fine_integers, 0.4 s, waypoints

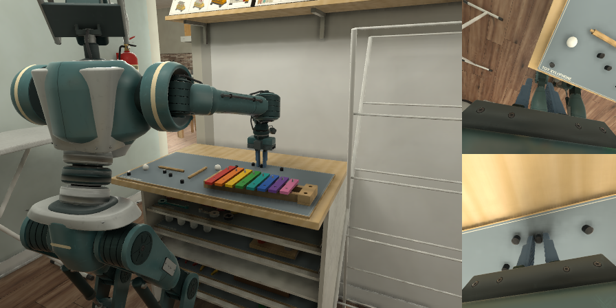R 568 -344 24, 0 -1 -100, -18 -98 1, 18. L 318 202 129, 0 0 -100, 0 -100 0, 28. Base. Camera -698 -621 460, 91 30 -29, 30 -95 -2
56793,-34448,2424,31195,-2851,43,1815,31838,20233,12891,31389,-36,5,2790,0,0,0

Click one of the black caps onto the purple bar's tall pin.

56786,-34442,2653,31189,-2855,81,688,31829,20224,12860,31388,-37,4,2790,8,-29,-4
